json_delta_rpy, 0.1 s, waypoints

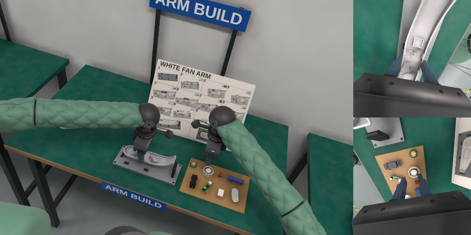R 390 -674 98, 0 0 -100, 76 -65 0, 30. L 512 -461 58, 0 -1 -100, -74 67 0, 50. Base. Camera -143 -172 964, 61 -38 -69, -41 -90 13

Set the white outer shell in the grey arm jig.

{"right": {"position": {"x": -0.1, "y": -0.2, "z": -0.1}, "rotation": {"roll": 0.0, "pitch": 0.2, "yaw": -0.4}}, "left": {"position": {"x": -0.4, "y": 0.1, "z": -0.2}, "grip": 0.44}, "base": {"forward": 0.1, "left": -0.5, "turn_left": 0.0}}
